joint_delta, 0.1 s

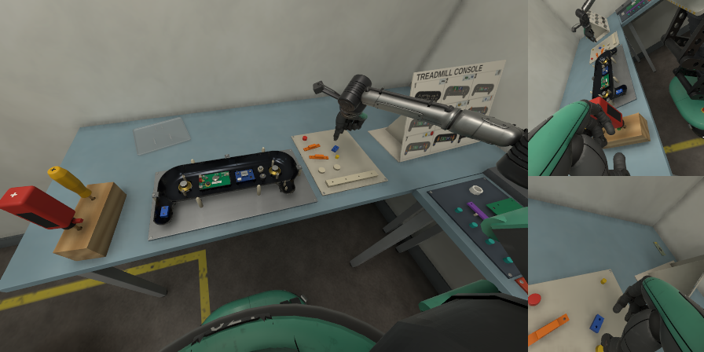R joints 75 64 -81 90 44 -77 87, 561 -424 87, -1 1 -100, 60 -80 -1, 19, tips 15 23 124, 15 71 125, 6 44 74, -10 41 66, -21 39 59. L joints 43 108 -46 98 141 -78 -87, 341 459 223, -1 0 -100, -26 97 0, 16, tips 17 -25 107, 17 -68 108, 6 -43 74, -10 -41 66, -21 -39 59. Torso joints 274. Base. Head -15 47. Camera 116 -21 515, 59 -17 -79, -25 -97 2

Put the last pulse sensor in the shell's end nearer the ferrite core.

R472488492457477541516501t500500500i500500500m500500500r500500499l500500500 L500500500500500500500499t500500500i500500500m500500500r500500500l500500500
